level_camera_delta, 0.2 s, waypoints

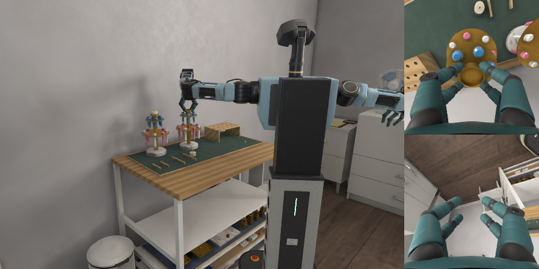R 1072 390 1585, -15 91 39, -93 0 -36, 34, tips 18 -25 131, 19 25 131, -19 25 131, -19 -25 131. L -88 349 1760, 0 100 0, -93 0 -36, 24, tips 20 20 129, 19 -20 130, -19 -21 130, -19 20 130. Base. Camera 606, 0 28 96, 100 0 0

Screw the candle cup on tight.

R500500500500500500499t500500500i500500500m500500500r500500500 L500504500499536500485t499482493i502532485m502532484r502468484 B500500500
